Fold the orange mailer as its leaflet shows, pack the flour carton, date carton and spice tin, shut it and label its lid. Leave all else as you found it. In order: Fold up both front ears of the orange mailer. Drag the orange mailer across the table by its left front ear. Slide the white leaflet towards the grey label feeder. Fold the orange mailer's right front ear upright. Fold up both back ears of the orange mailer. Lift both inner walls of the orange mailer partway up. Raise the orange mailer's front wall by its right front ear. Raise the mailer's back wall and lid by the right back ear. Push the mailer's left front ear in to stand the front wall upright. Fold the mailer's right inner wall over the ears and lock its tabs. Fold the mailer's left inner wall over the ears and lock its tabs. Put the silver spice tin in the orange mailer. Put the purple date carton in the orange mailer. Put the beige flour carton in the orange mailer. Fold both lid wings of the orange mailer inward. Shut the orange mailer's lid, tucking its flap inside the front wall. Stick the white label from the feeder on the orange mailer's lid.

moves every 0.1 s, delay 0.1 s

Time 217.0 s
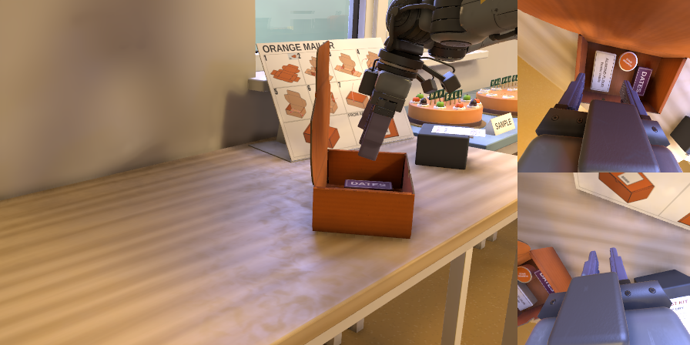C518 R559561538468593517546500589024e653504564 L544554460473596505520500598067e605483381

R500474500e497478504 L500474500e503478500
R500476500e498479502 L500476501e502479500
R500479500e499480500 L500479501e500479500
R500481500e500480499 L500481500e499479499
R500480500e500480500 L499480500e500479499
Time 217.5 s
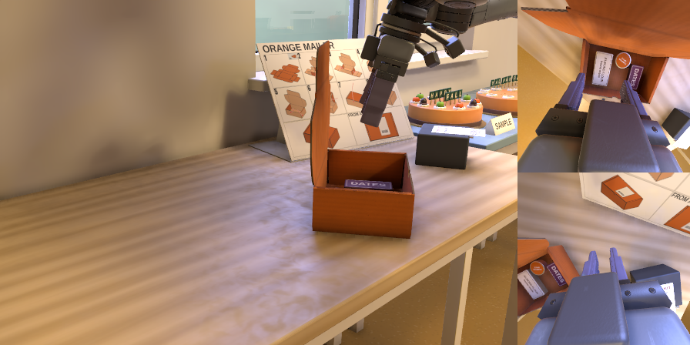C518 R559548538468593517546500589024e653493565 L544541460473596505519500598067e606471381

R500479500e500480500 L500480500e501479500
R500480500e500480500 L500480500e501479500
R500481500e500480499 L500481500e500479499
R500483500e502480497 L500483500e498479499
R499488500e504483493 L500488500e497482499
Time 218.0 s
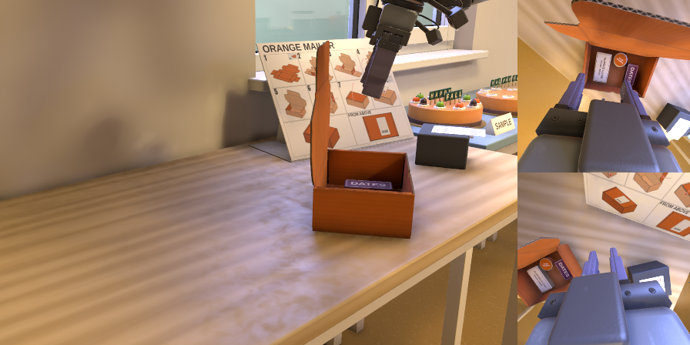C518 R559537538468593517546500589024e653481564 L544530460473596505519500598067e606460381

Re503491495 L500495500e498490499
hold
hold
hold
R500499500
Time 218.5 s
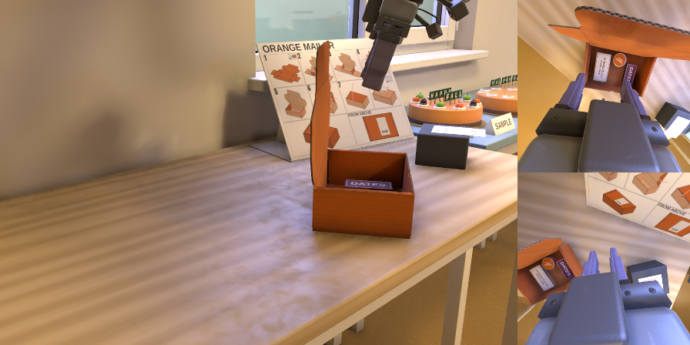C518 R558536538468593517546500589024e654479563 L544529460473596505520500598067e605457381

hold
B494503502
B483509505
L502500498500500500500 B472515509
B462521512
B453525515
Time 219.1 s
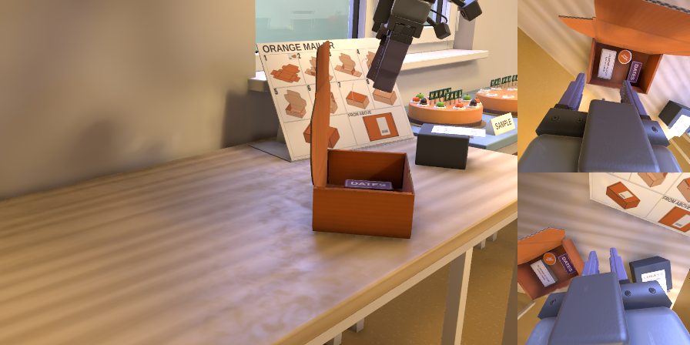C518 R563536528467593516544500590024e659479553 L550529450473596505518500598067e614457370

B448527517
B445528517
B445528517
B448527516
B454524515
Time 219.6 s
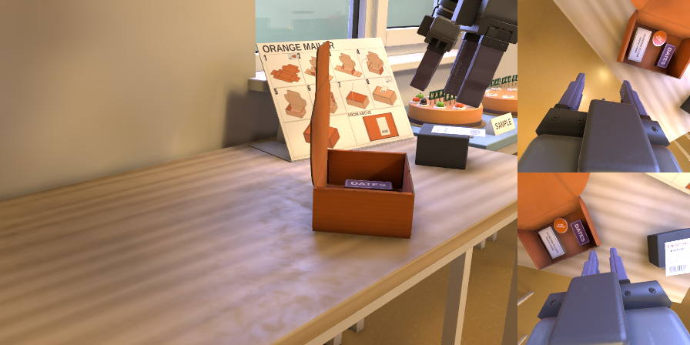C518 R577536500466593515539500592024e670479533 L569529422473596503512500599067e635457348

B462520513
B472515509
B483510505
hold
hold
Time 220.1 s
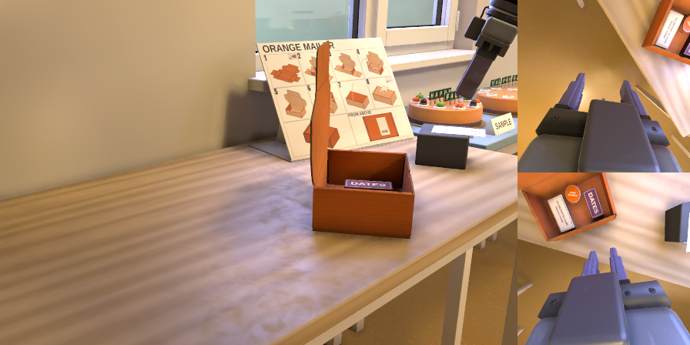C518 R589536480466593513535500594024e680479517 L584529401473596502508500600067e653457330

hold
hold
hold
hold
R493499508502492500514 L491501506498508501497
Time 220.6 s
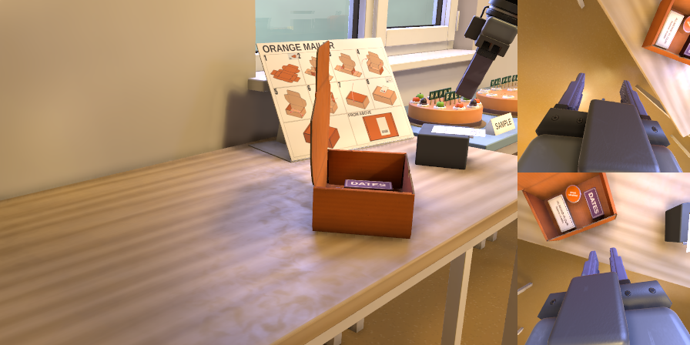C518 R589536481466593513535500594024e680479517 L584529401473596502508500600067e653457330

R487499515505485499500 L481501511496515502500
R484498519506482499500 L477501514496518502500
R484498518505482499500 L478502513496518502500
R486498517505482499500 L480502514496518502497
R484498517505482499500 L478501513496518503500
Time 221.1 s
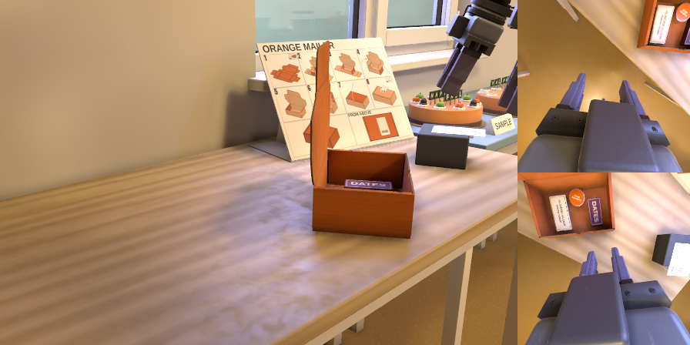C518 R582536489464593511508491599038e683479515 L574530407470595503536508593061e647465337

R485498518505482499500 L478501514496517503497
R485498517505482499500 L479501513496517502500
R484498518505482499500 L479502514496518502497
R484498518505482499500 L479502514496518502500
R485498517505483500500 L478501513496518503497
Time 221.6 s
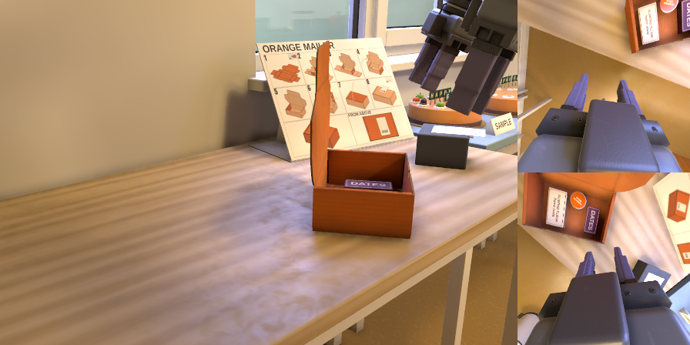C518 R573535498463593508473481594038e682480511 L562531415467594507564517575055e638471345

R485497517505483500500 L479501513496517503500
R485498518506482499500 L479502513495517502497
R484498517506482499500 L478502514496518502500
R485498518505483499500 L479501514496518502497
R485498517505482499500 L479501512496518502500
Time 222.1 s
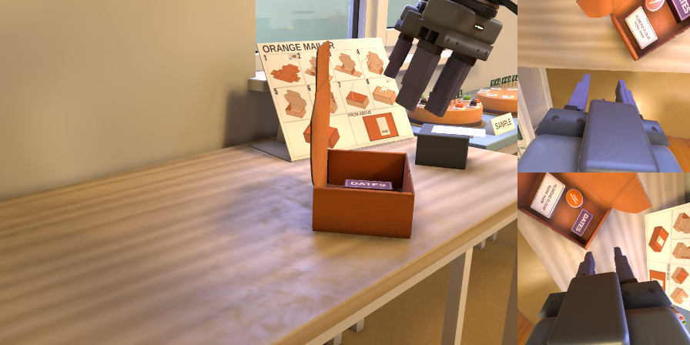C518 R565534507462592505446473580038e676480510 L551532421466594510583525551049e628473350

R485498517505482499500 L479501513496517502497
R484498518505483499500 L478502514496517503500
R482499515505483499500 L477502514496518503497
R478499512505482500500 L474501513496518502500
R471500508505482500500 L471501515496517502500
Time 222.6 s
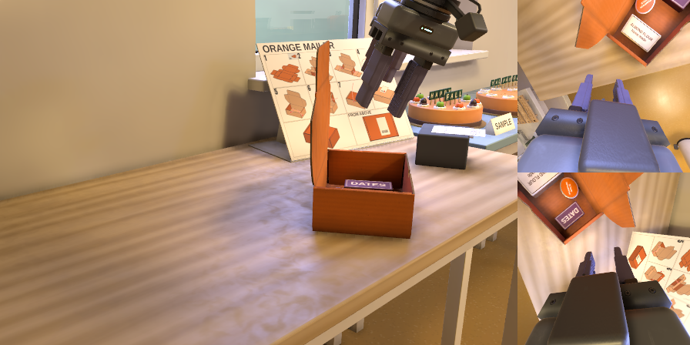C518 R556533516463593501422468554038e665479512 L539533428466593514593532518040e614474355

R466501505506482500500 L468502516496517503500
R464501502505483501500 L466501514496517503500
R466501501504485501500 L469501513496516503500
R478500501503490501500 L481501509498510502497
R491500500 L492500503499504501500
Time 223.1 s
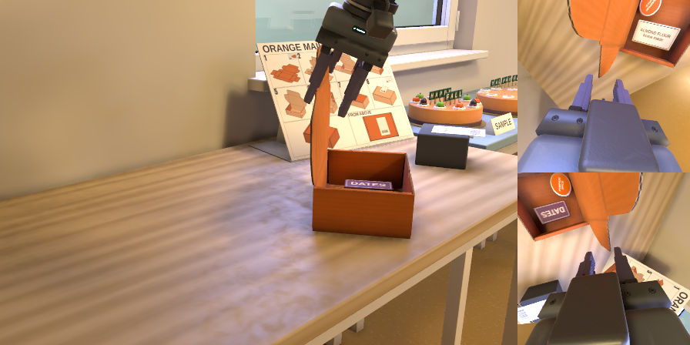C518 R537533518462592497409463521038e645472520 L520533437466592518591537483040e595470363

R500502499500499500500 L500501500
hold
hold
hold
hold
hold
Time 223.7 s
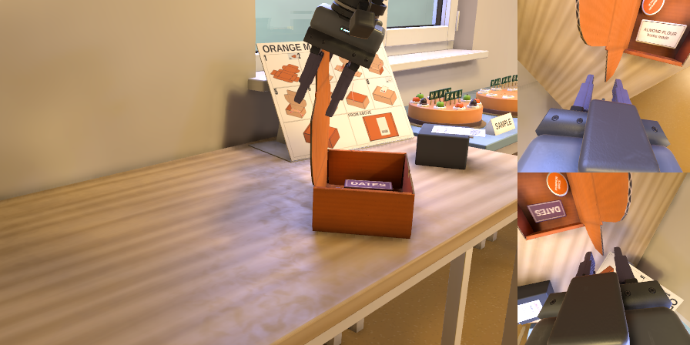C518 R536533518462592497409463519038e644471520 L519533437466592518591537481037e594470363

R499505500499500493500 L499505501499500493500
R499510500497500486500 L499511501497499486500
R496510500497500484500 L497511502496499484500
R498511499497500483500 L500511502496500483500
R499511498496500483500 L501511501496500483500
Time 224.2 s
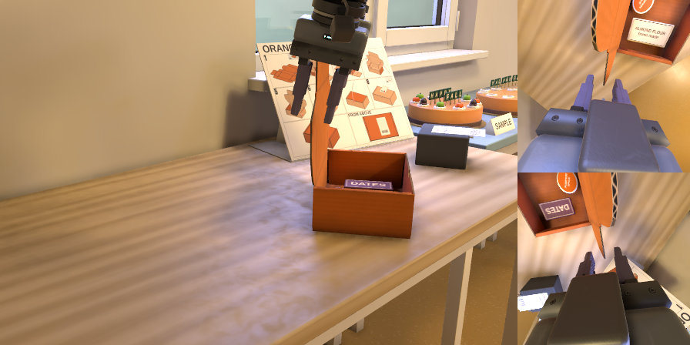C518 R536538518480598494404482520038e633466518 L519538438484598514596518481037e590470374

R498510498496500485500 L499510502497500484500
R500511498498500490500 L500511502498500490500
R501512499 L501512500
R503510500 L503509499
hold
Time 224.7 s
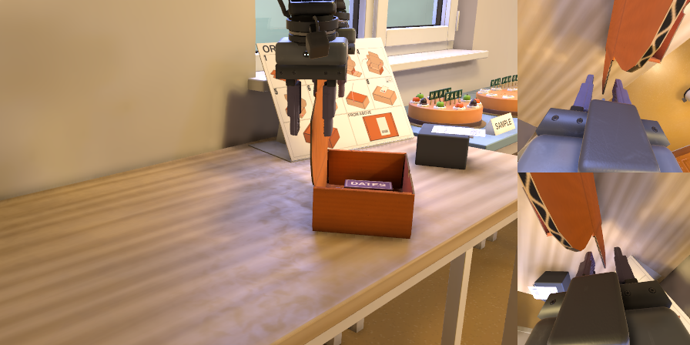C518 R535544517499599489402501520038e615452516 L519544438503599510598499480037e579464387

hold
R500500500500500500462 L499500500500500500463
hold
L500500500
hold
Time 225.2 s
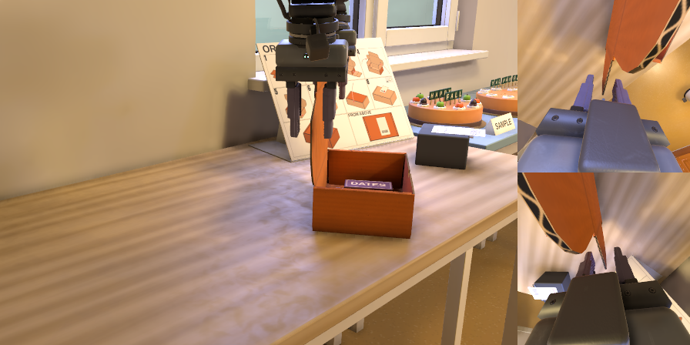C518 R535544517499599490402501520038e615452516 L519544438503599510598499480037e579464387

hold
hold
hold
hold
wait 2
R504500499500508500500 L504500500500492500500
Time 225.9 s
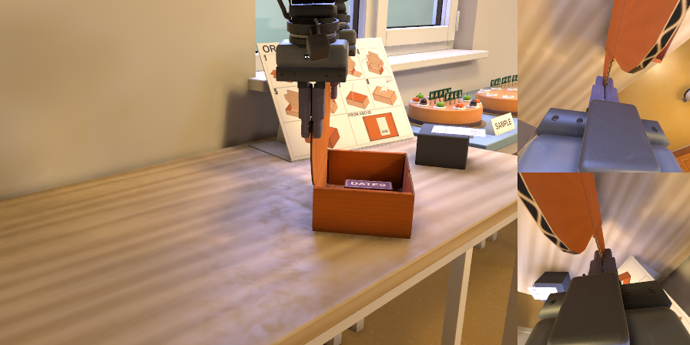C518 R535544517499599490402501520006e615452516 L519544438503599510598499480006e580464387

R507500498500516500500 L507500499500484500500
R510501497500518501500 L510501500500481501500
R508500496500519501500 L509500500500481501500
R509500495500519501500 L510500501500481501500
R508500494500519501500e522519487 L510500502501481501500
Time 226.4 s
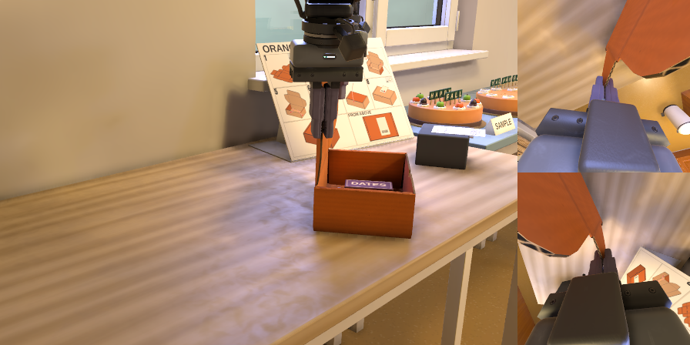C518 R540544516494599491414499551006e627463514 L523544438498599510599501514006e589470385

R508501493500519501500 L511501503501481501500
R507501492500519502500 L510501504501481502500
R507501492500519502500 L510501505501481502500
R507501490500519503500 L511501505502481502500
R507502490499518503500 L511502506502482502500
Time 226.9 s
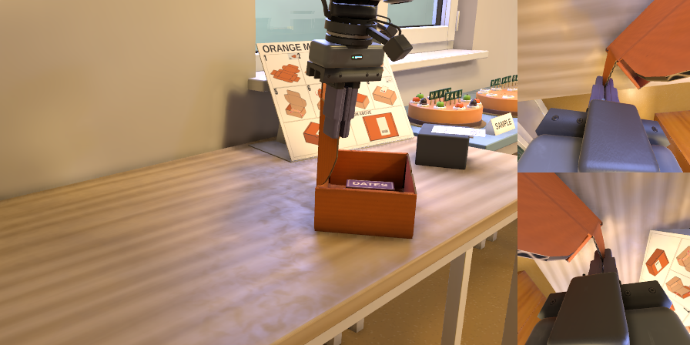C518 R544544513488599495439496579006e638471508 L529544439491599510587503548006e600475383

R506502490499518503500 L510502506502482503500
R505502490499518503500 L510502507502482503500
R506503489499518504500 L510503507503482503500
R505503489499518504500 L509503507503482503500
R505504489499518504500 L509504507503482503500
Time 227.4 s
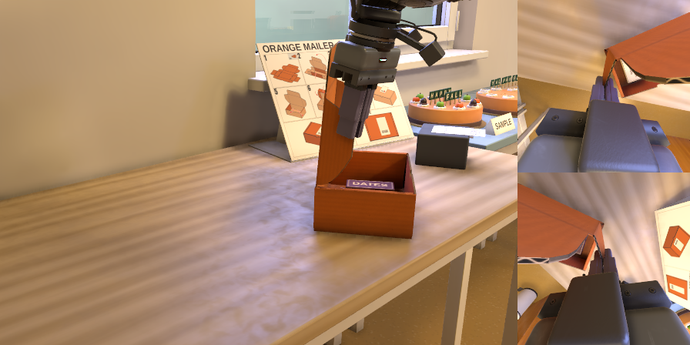C518 R548545509480598499470495595006e648476504 L534545442482598509565505576006e608478379

R504504489499518505500 L509504508503482504500
R504505489499518505500 L509505508503482504500
R504505489498517505500 L508505508504482504500
R503505490498517505500 L507505508504482504500
R503506490498518505500 L507505507505483504500
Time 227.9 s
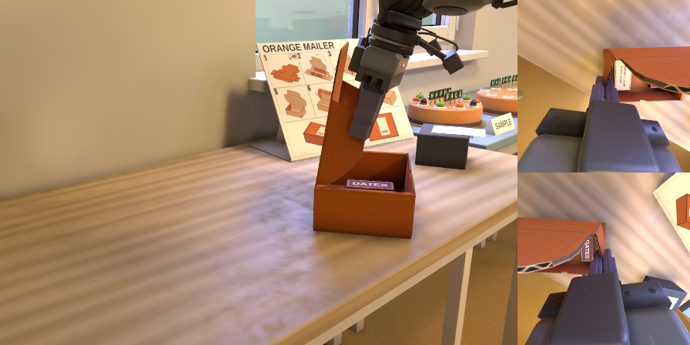C518 R550546504471596503501497600006e654478501 L538546445472596508538503593006e611478374

R503506490497517506500 L506506507505483504500
R503507490497516507500 L507507507505484505500
R504509491498514509500 L507508506505486508500
R507513493501508513500 L509512503505492512500
R510516495503503516500 L511515500505497516500
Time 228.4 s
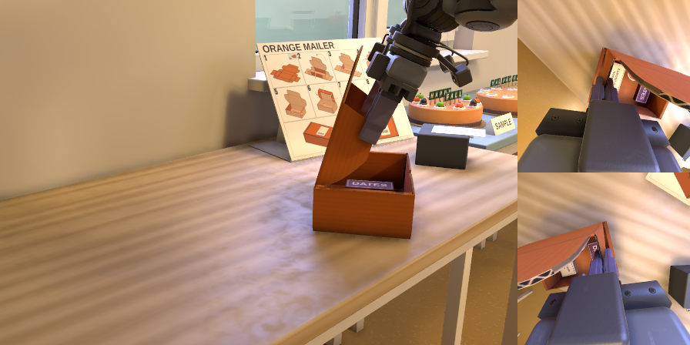C518 R552548499459591509530504595006e661480497 L542549449459591507509496600006e610477370

R511519497504500518500 L511517497504500518500
R509519498504499518500 L509518497504501519500
R508519498504499518500 L507518498504500519500
R507519497504500519500 L507517498503500519500e504505519
R506518498504500518500 L506517498503500518500
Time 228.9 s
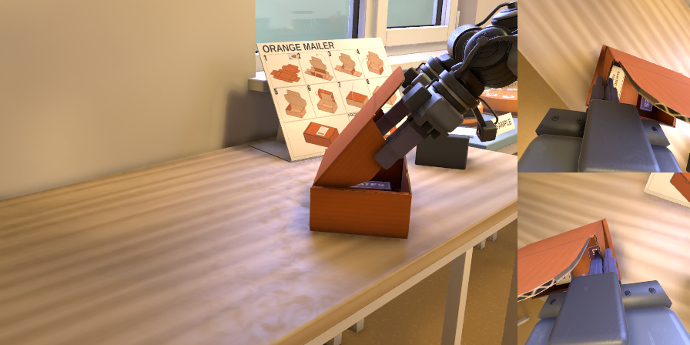C518 R557557498431571515529508595006e676481496 L547558448431571513510491599006e606476368

R505517498504499516500 L504515499503501517500
R503511499503499510500 L503509500502501511500
R502505499501499504500 L501503500501500505500
L499500500
R500502499
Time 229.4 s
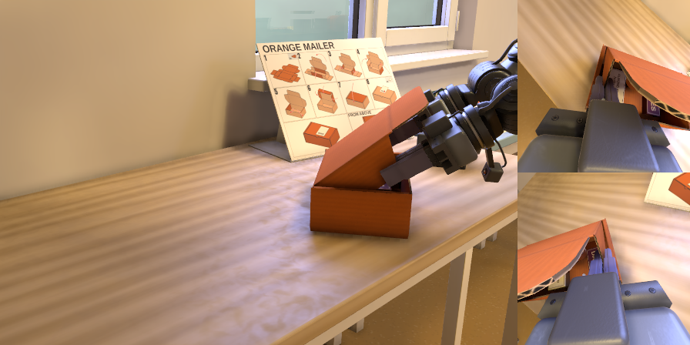C518 R559562498418554518527510596006e677481495 L548563447418555515512490599006e611478378

hold
hold
L501499501500500500516
hold
L500500500
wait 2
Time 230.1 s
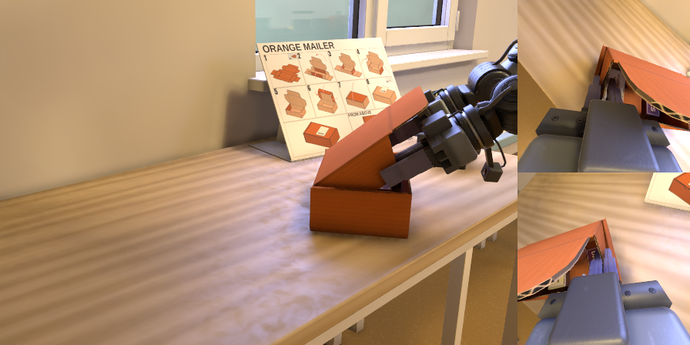C518 R559563498418554518527510596006e677481495 L548563447418554515512490599022e611478378

L501500500
L508494497499501500500
L521482491
L518478480498505500478
L499483468495511500500e481484450
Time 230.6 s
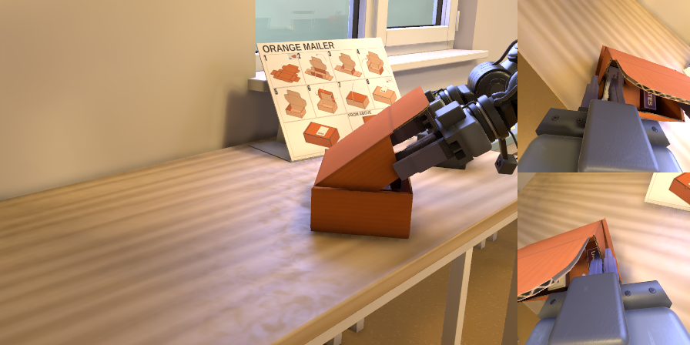C518 R559563498418555517527510596006e677481495 L555557444419555518516491598022e611477369

L483489463493516500500e471476447
L479493469492518500500e471473454
L480496482493518500500
L479498495493518500500
L480500502492518500500
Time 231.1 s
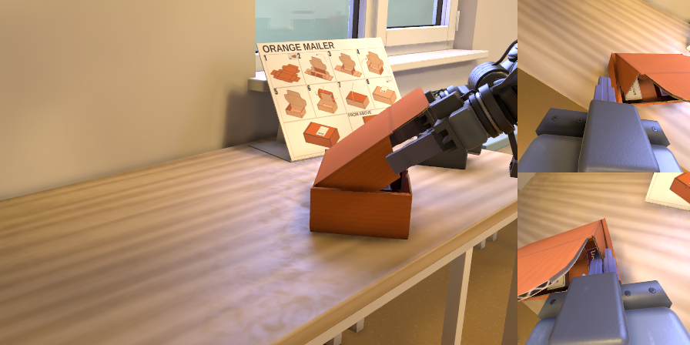C518 R559563498418555517527510596006e677481495 L545553431427559535546505589000e597465348

L481501505492518500500
L481501505493517499500
L481500505493517499500
L481500505492518500500
L481501505492518500500
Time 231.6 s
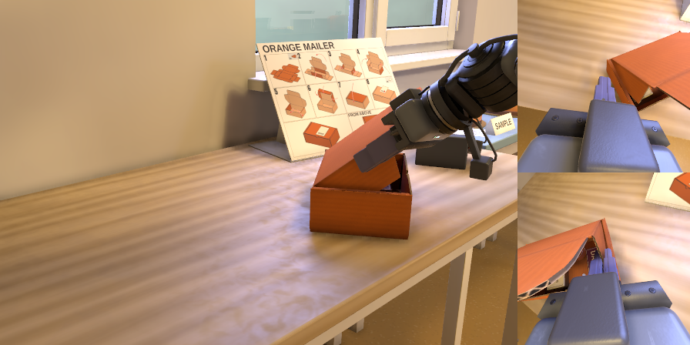C518 R559563498418555517527509596006e677481495 L534554434441565548573516567000e586457345

L481501505493518499500e478485504
L482501504493518499500e478485506
L482501505492517500500
L483502508492517500500
L485504514492518499500
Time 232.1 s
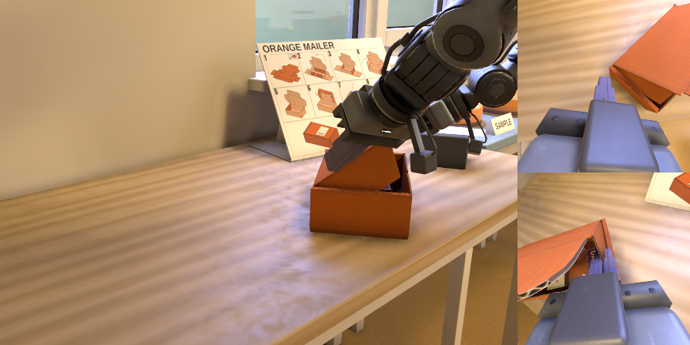C518 R559563498418555518527509596006e677481495 L524554437459573555590524536000e575450349

L488507522492518499500
L492509530493518499500
L494511534493517500500
L494511534492517500500
L495512535492518500500
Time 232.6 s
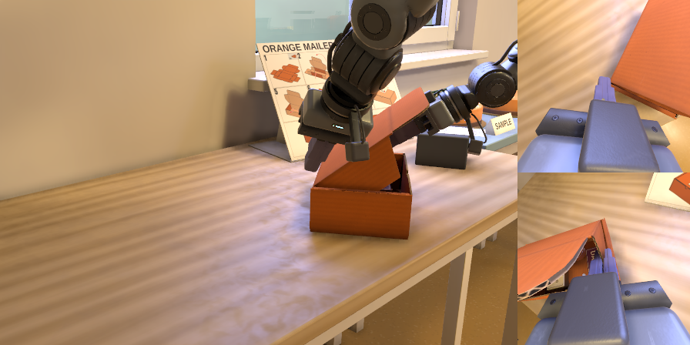C518 R559563498418555518527509596006e677481495 L519559450476580555597525504000e568450365

L495513534493515500500
L499516533495510500500
L504519531496507500500
L509516523498504500500
R500501500500500500516 L511511515499501500500
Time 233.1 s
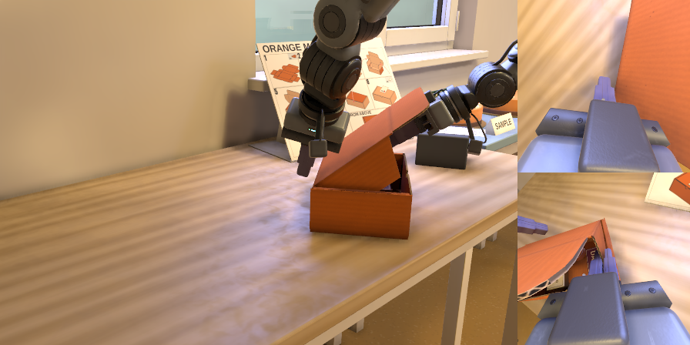C518 R559563498418555518527509596006e677481495 L519567469489585551595524480000e569453399

L507507504
hold
R500500499
hold
L500501499
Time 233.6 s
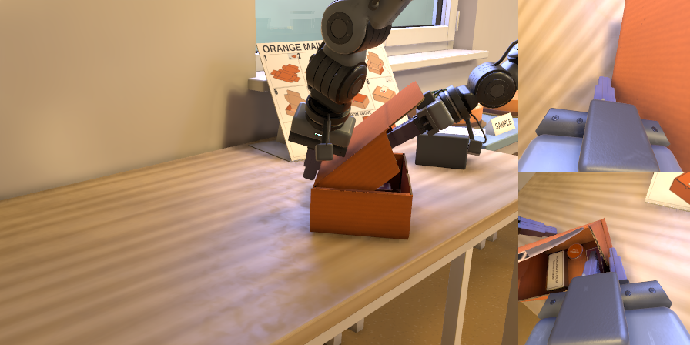C518 R559563498418554518527509596022e677481495 L522569471489586550595524480000e573455406

R503498500
R515488499
R526477502500500499478
R524471517500500497500
R513466531500499495500
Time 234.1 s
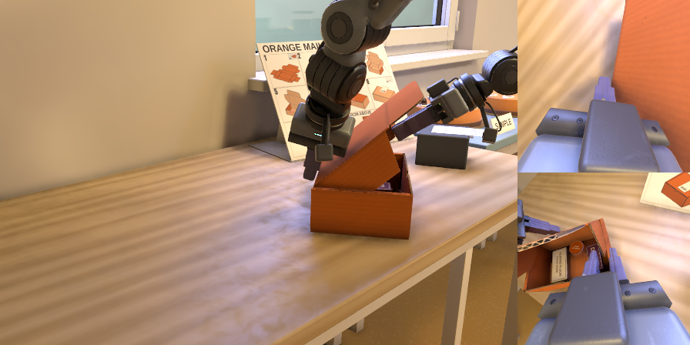C518 R567554500419556518527509596022e690480498 L522570471489586550595524480000e573455406

R508460530500498493500
R508455518500498491500
R508452502500498490500
R506453489500498490500
R500465471500498490500
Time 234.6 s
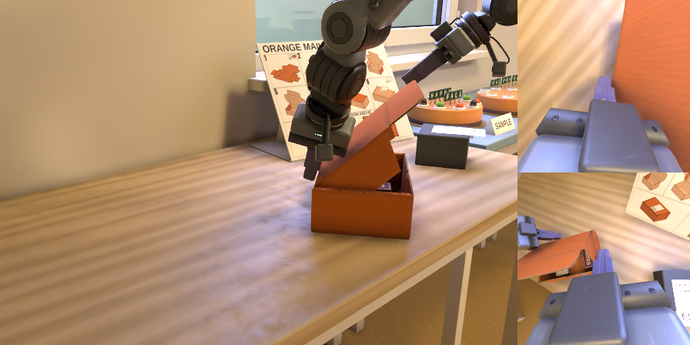C518 R572530507429569515524504597000e699478506 L522570471489586550595524480000e573455406

R493479457500498491500
R487491449500498492500
R485499447500499492500
R482505448500499494500
R480510452500499496500
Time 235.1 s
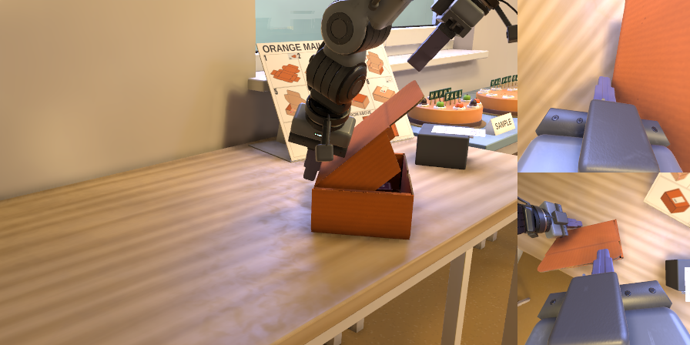C518 R565525481440579512522501598000e683481494 L522570471489586550595524480000e573455406

R484514459500499497500
R491517467500499498500
R504521480500500499500e497499492 L501500500500500501500
R516525491 L500500500501500502500
R522533496 L500500501501500505500
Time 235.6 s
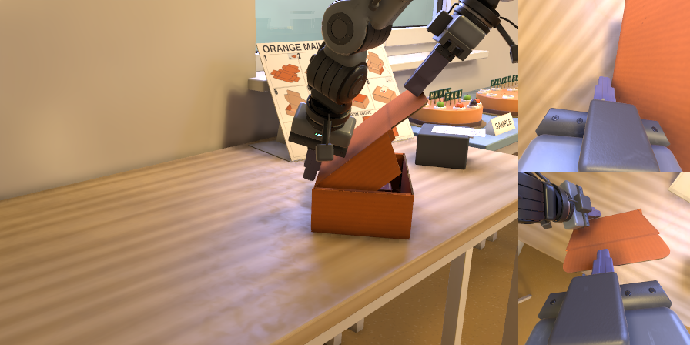C518 R564536466442581512521500598000e676480487 L522570471488585551595525480000e573455404

R522537495 L501500501502500507500e495500483
R519540495 L499499499502500508500
R516541497 L499498499502500508500
R512538498 L500499501502500507500
R508534498 L500499500501500505500
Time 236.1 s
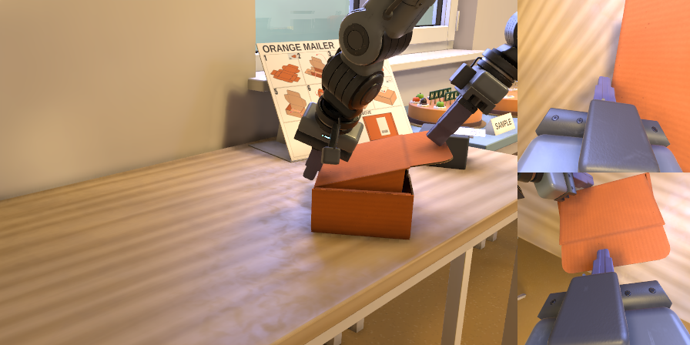C518 R573555464442581512521500598000e681480486 L522569471477582553591538481000e571455397

R504529499
R503524499 L499500500
R502521500
R501519500
R498518501
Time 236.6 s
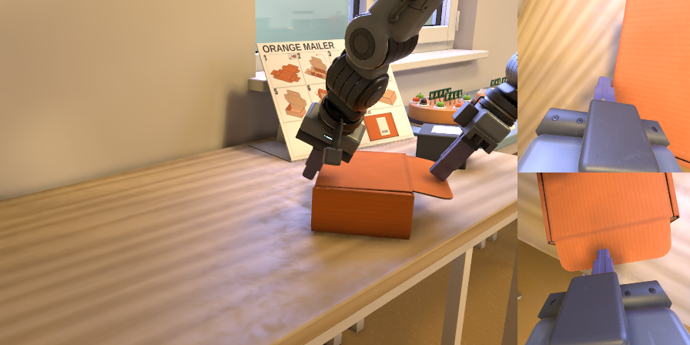C518 R575570463442581512521500598000e677479484 L521569471475581553589541481000e571456395

R494518501
R491517502
R492513502
R504498500501500501500
R515483497501499502500
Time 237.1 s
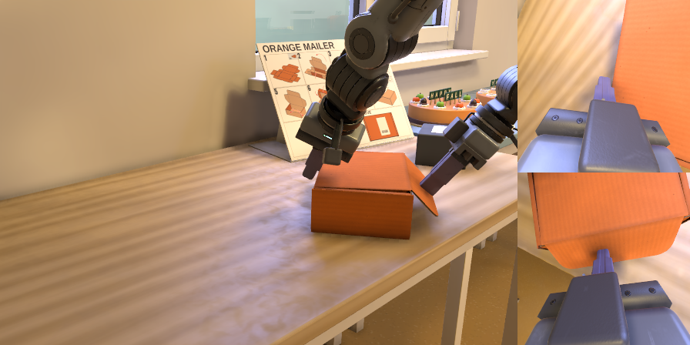C518 R571574464440579513521500598000e671479483 L521569471475581553589541481000e571456396

R513465498502500508500e534502510
R506450499503500514500
R501446499504500517500
R499451500504500518500
R502473500504500518500
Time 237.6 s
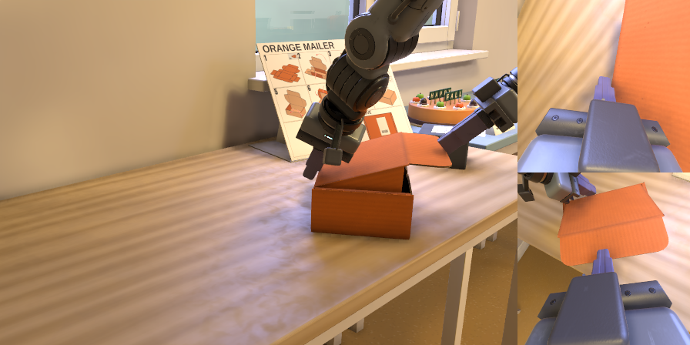C518 R576550463423561516521500598000e689479488 L522569471475581553589541481000e571456395

R506494499504500517500
R507501498503500511500
hold
hold
R500500500500500501500
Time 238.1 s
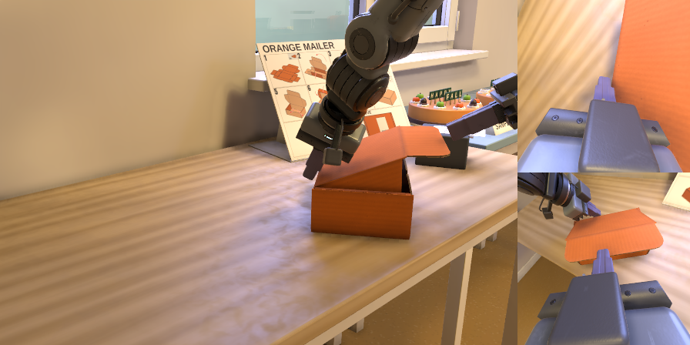C518 R578549463414547518521500598000e691479487 L521569471475581553589541481000e571456395

hold
hold
R498505498
R497509496500499500500
R495508497
